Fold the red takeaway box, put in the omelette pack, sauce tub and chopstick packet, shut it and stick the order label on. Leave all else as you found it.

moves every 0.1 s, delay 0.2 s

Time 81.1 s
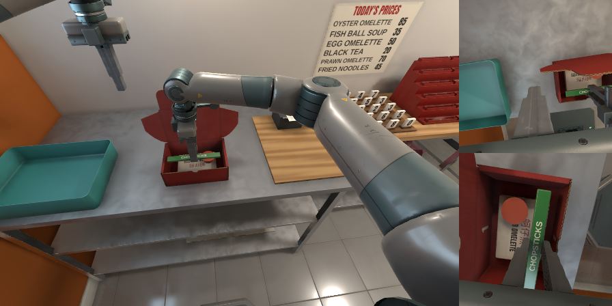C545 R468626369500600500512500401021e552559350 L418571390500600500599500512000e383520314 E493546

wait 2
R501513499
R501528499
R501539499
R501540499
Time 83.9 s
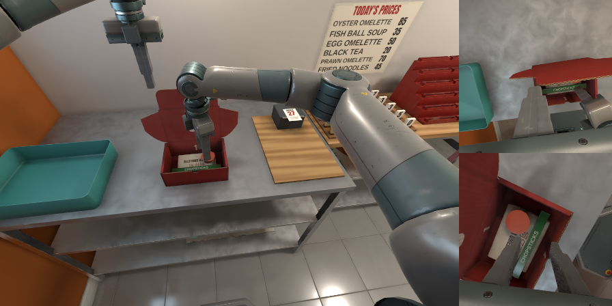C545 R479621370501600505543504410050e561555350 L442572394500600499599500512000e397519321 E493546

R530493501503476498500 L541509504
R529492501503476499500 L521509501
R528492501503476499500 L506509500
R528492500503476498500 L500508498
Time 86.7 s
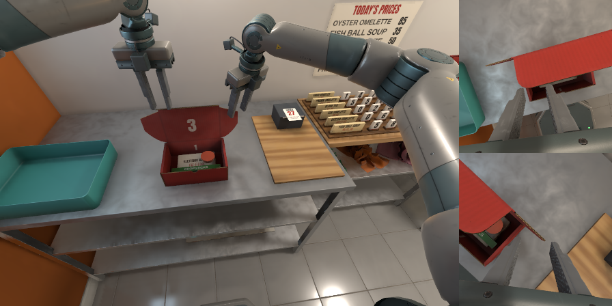C545 R506599399483597519574500567050e592543344 L446581378501600506600499497046e386523317 E493546

L456527517509520499500
L468537525509520499500
L482543524509520499500
L493540518509519499500e491526497
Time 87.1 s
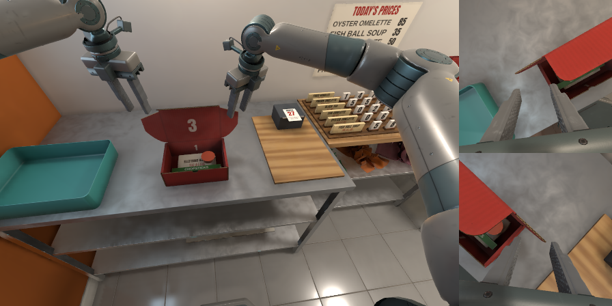C545 R506599399483596520574499567050e591543345 L428587383506598516596498473050e370529308 E493546

L499526509507514500500e494516497
L501512503504507500500e498508499
Le501505502
hold
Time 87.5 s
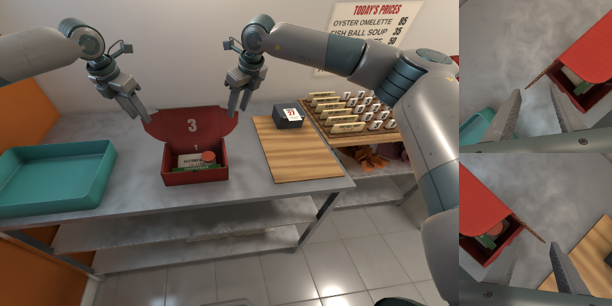C545 R506599399483597520574500567050e592543344 L425599388511597523589500454050e366537305 E493546

hold
hold
hold
hold
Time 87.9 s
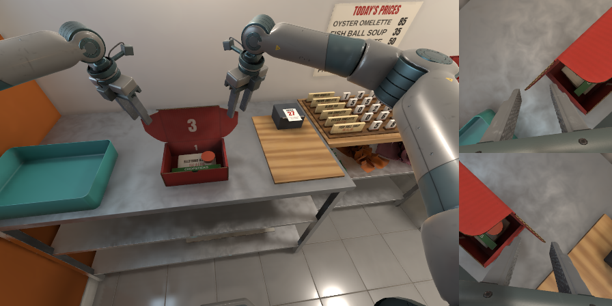C545 R506599399483597520574500567050e591543345 L425600389512597523588501453050e365539305 E493546

L502498499
hold
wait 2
R498511501 L502510502499500500500
R495522504498500500500 L504522505498500500500
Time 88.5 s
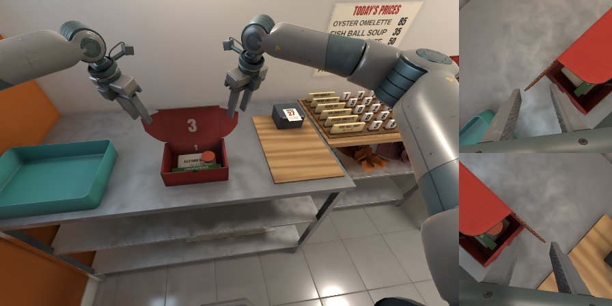C545 R506599399483597520574500567050e591543345 L425599389512597523589501453050e366539305 E493546

R493532506 L506532508497500499500
R492532506497500500500 L507533509
R492523501 L507522503499500500500
R494511494 L507510495
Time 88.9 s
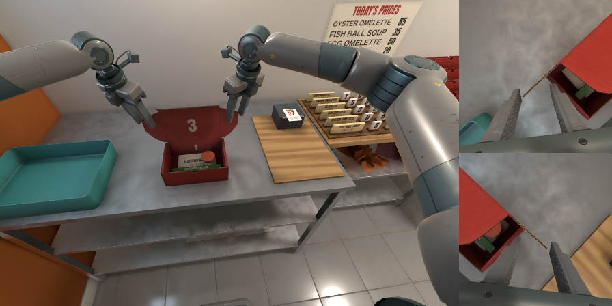C545 R504607401483597518574501567050e589547346 L426607391512597521589499454050e367542307 E493546

R497501487500501500500 L508501488500499500500
R498498482500502500500 L508498483500497500500
R497498478500504500500 L511498480500496500500e497497497
R493498476500505500500 L514498479500495500500e498497498
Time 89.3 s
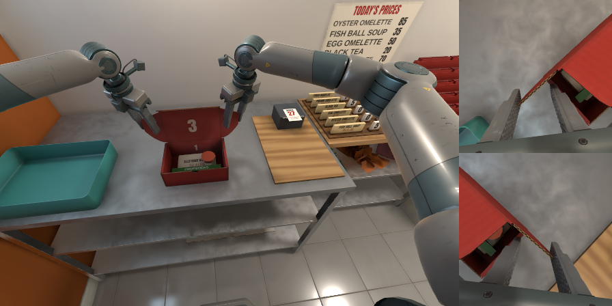C545 R502611399483597517575501566051e588550346 L429611390512597520589499454051e368545308 E493546

R491498478500507501500 L515498482500493499500e501497501
R489497483500509501496 L515497486500491499496e504496503
R490498487500511501500e492496502 L513498490500489499500
R491499489500513500500e489497503 L512499493500488500500
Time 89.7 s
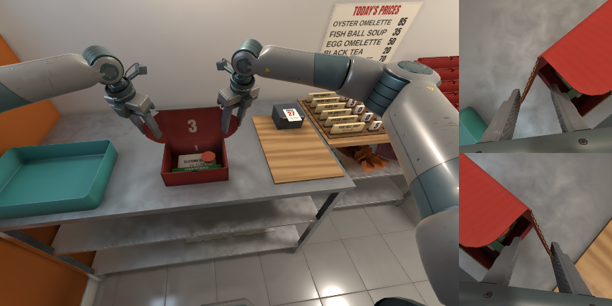C545 R501612392485597518579501561050e589549346 L432612384510597521592499461051e367544307 E493546

R491498491500513500500 L511498494500487500500
R491498492500513500492 L511498495500487500500
R491499493500513500500 L510498495500487500500
R492499493500514500500 L510499495500486500492
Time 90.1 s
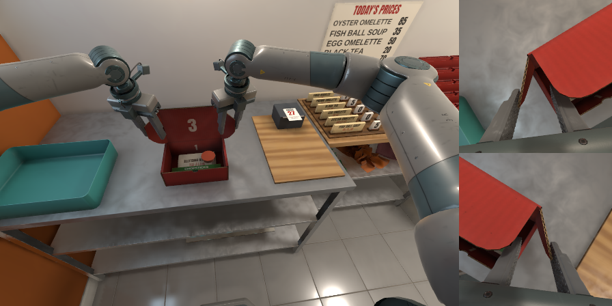C545 R498611389488597520588501548040e586547346 L435611381507597522597499475048e368542308 E493546

R491499494500517500500 L511499496500483501500
R490498494500520500485 L512499497500480501486
R490498495500521500500 L511498498500479501500
R493498496500520500486 L509498499500480500485
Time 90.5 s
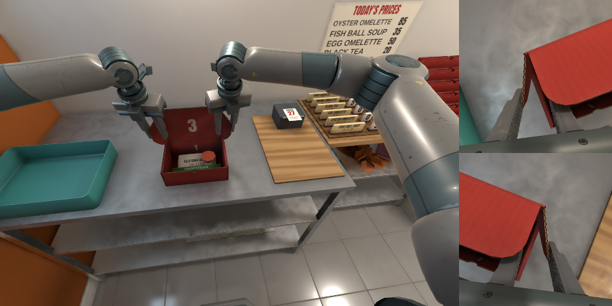C545 R495611387492597522595500532028e582547347 L439611380502597523600500493028e371541310 E493546

R494499497500516500500 L506498499500484500500
R497499498500512500500 L505499499500488500500
R498499498500507500500 L504499499500493500500
hold
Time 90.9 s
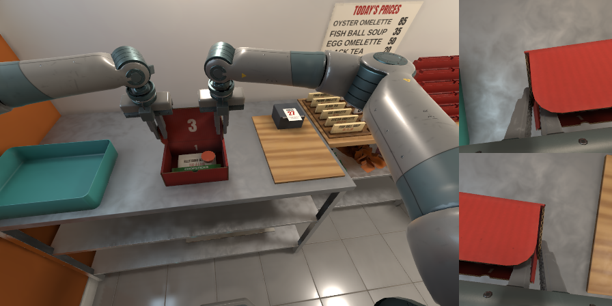C545 R492611386498597523600500510012e577546348 L441611380497597523599500515012e375540313 E493546

hold
R500499499500500500488 L501499498500500500488
hold
hold
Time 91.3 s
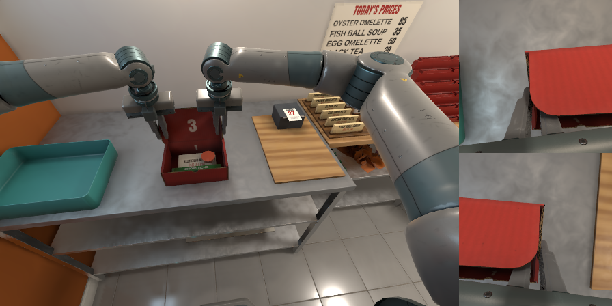C545 R492611386499597523600500505010e575546349 L442611380496597522598500519012e376540314 E493546

hold
R501499498502500500500 L501499499501500500500
R501502495507500501500 L501502495507500501500
R502505491513500502500 L501506491513500502500
R502508487518500502500 L502508487518500503500
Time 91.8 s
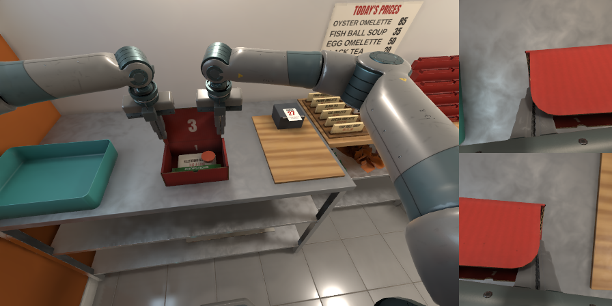C545 R492611386499597523600500506002e575546349 L442611380495597523598500519002e376540314 E493546

R502510486519500502500 L502510486519500503500
R502511487519500502500 L502511487519500503500e490510493
R502512489519500502500 L502512489519500503500
R502513489519500503500 L502513489518500503500
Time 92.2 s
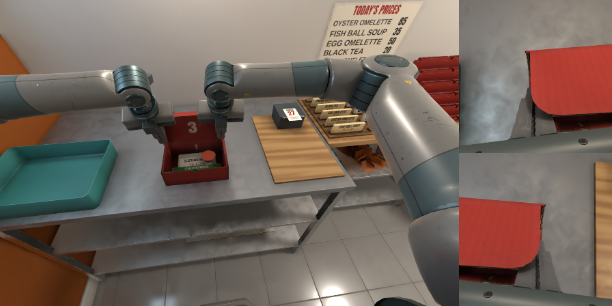C545 R492613383497591541600501506002e579547348 L442613377493591540598499519002e372542311 E493546

R502513490519500503500 L502513490519500503500
R502513490519500503500 L501513490519500503500
R502513491519500502500 L501513491518501503500
R503511493517496499500 L498511493516505505500
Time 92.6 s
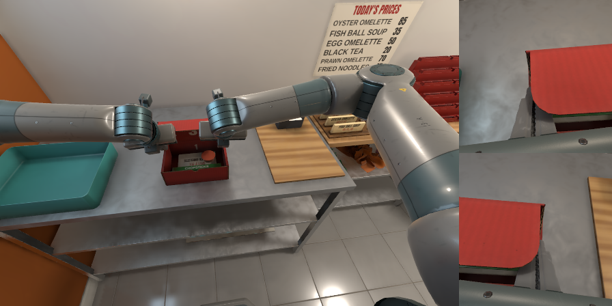C545 R493618380494579561600503506002e580552348 L443618373491579560598497519002e369548309 E493546

R505509495514492496500 L496509494513508507500
R505505497509492496500 L497505496508507506500e494507495
R504502497 L499502497
R502500498
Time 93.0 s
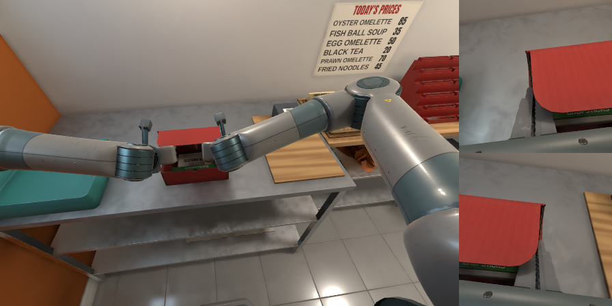C545 R494622378491565575599501511002e579559348 L442622371490565575599499513002e368556308 E493546

L501500499500501501500
hold
L500499499
L500499499500500500500
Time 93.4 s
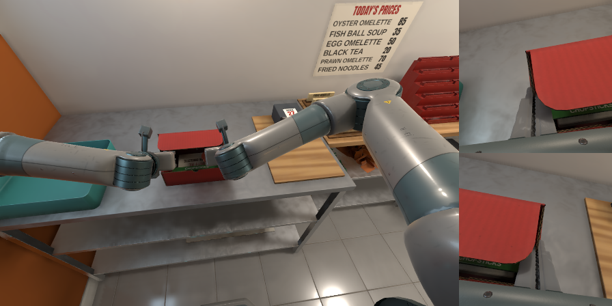C545 R494623377489563577599498515002e580559348 L442623371491563577599502510002e367557307 E493546

L501499499500500500522
hold
hold
hold
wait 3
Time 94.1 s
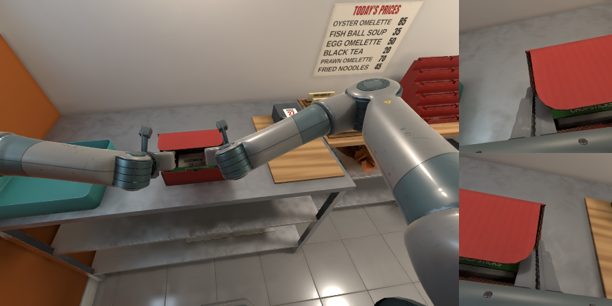C545 R494623377490563577599498515002e580559348 L441623371491563578600502509007e367557307 E493546

hold
L501501487496500499500
L504505464488500498500e499494498
L500506450481500498500e492488493
L490504449477500498500e483479485
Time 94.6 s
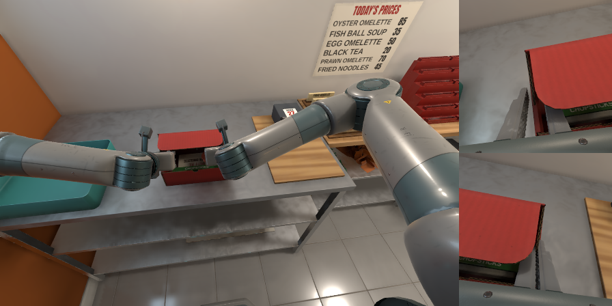C545 R494623377490563577599498515002e580559348 L442623370491563577600502509024e367557307 E493546

L476498462479503500500
L466490476484510503500
L466481489489517505500
L472471499492521507500
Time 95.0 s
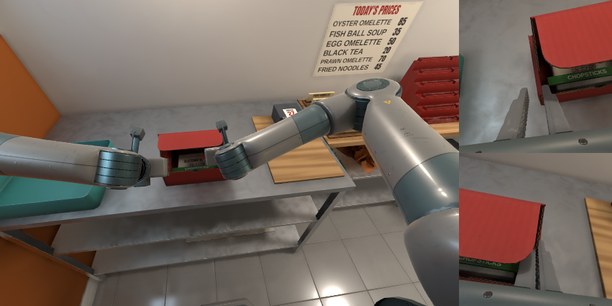C545 R494624377489563577599498515002e580559348 L439625355493579560600502508024e362552303 E493546

L483463506493521507500
L492457510493522508500e494462484
L498455511493522508500e500462491
L500455512494522508500e505465496
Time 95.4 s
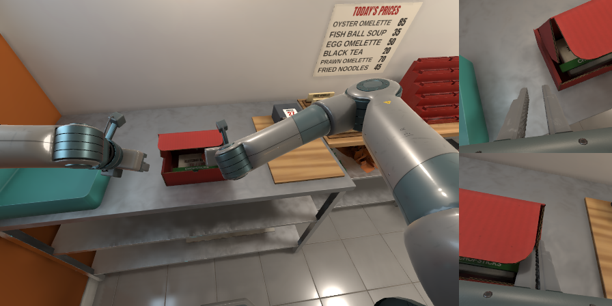C545 R495624378490563577599498515002e580559348 L429617353500586552599509486024e352541289 E493546

L502455512494522508500
L504456512494522508500
L510459513493522508500
L520466513493522508500
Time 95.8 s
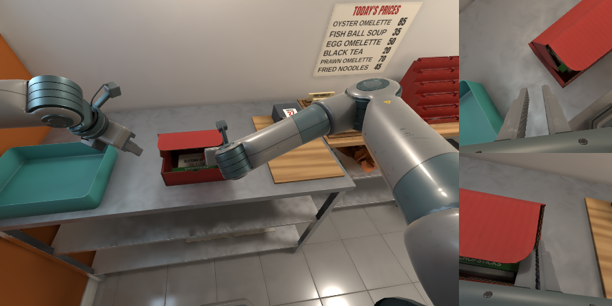C545 R494623377490563577599498515002e580559348 L428602357504590544590516460024e352529286 E493546

L532476513494522508540
L539487511494522509540e537482536
L544494511494521508540e541485538
L545498510494521508500
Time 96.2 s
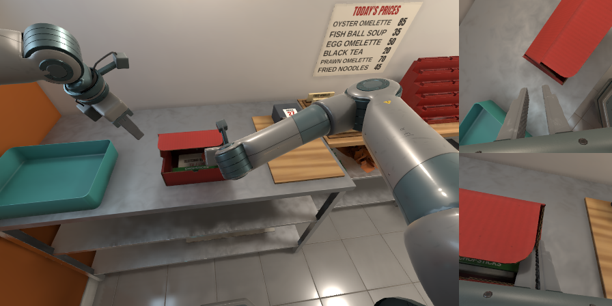C545 R494623377490563577599498515002e580559348 L433590362506593535575519436025e358521292 E493546

L545499510494521508500
L545499509494522508500
L544502509494522508500
L544506509494522508500
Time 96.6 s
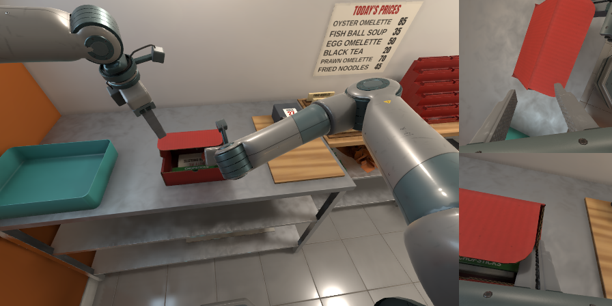C545 R494623377490563577599498515002e580559348 L448589366505596527554520418065e372515304 E493546

L536515507494522508500e543506530
L524527504494522507500e533514525
L512534501495518506500e520518518
L504532498e510519512
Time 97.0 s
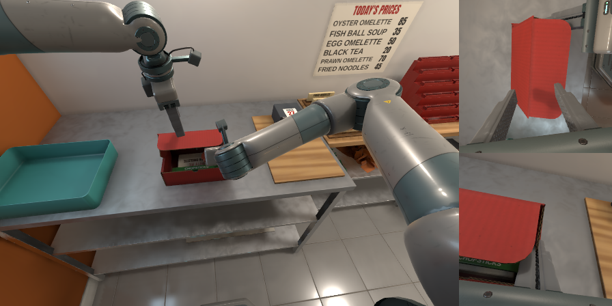C545 R494623377490563577599498515002e580559348 L463591369501598518529517406065e388515315 E493546

L501523496e504512506
Le501508503
R500499499501500500522 L500504497500500500500
hold
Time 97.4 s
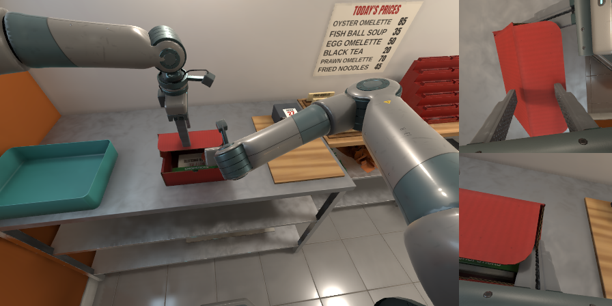C545 R494623377490563577599498515002e580559348 L465602369498599514512514402065e393520320 E493546

hold
hold
R502501487
R505506465
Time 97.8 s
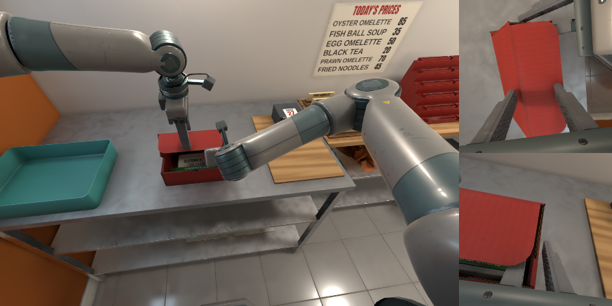C545 R494623377490562578599498515024e580559348 L465603369498599513512514402065e393521320 E493546

R509507451e492507502
R514504453e490497502
R515501476497499502496e509487499
R510501505492496506500e536482493
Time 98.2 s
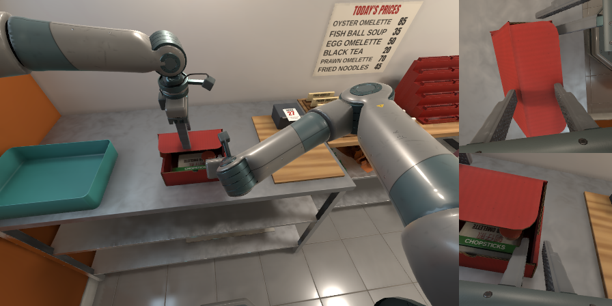C545 R496625366489562578599498515024e578562348 L465603369498599513512514402065e393521320 E493546

R505502525490495508480e547484489
R501502530e536487492
R499506522e516499495
R498514511e504510498
